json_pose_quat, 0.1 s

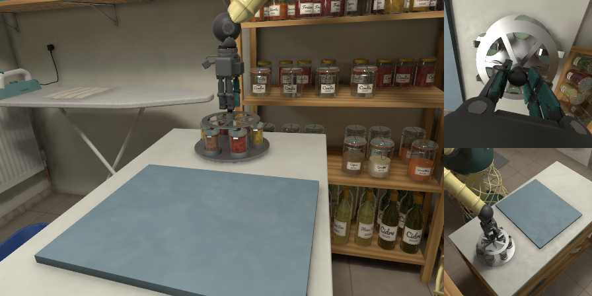R 660 -541 161, 1 0 -100, -39 -92 0, 33. Base. Camera 614 481 410, 7 -93 -37, -100 -6 -6
{"arm": {"position": [0.660, -0.541, 0.161], "rotation": [0.001, -0.980, 0.199, -0.005], "gripper": 0.033}, "base": [0.000, 0.000, 0.000]}

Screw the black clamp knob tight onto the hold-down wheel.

{"arm": {"position": [0.658, -0.540, 0.161], "rotation": [0.002, -0.906, 0.423, -0.001], "gripper": 0.024}}
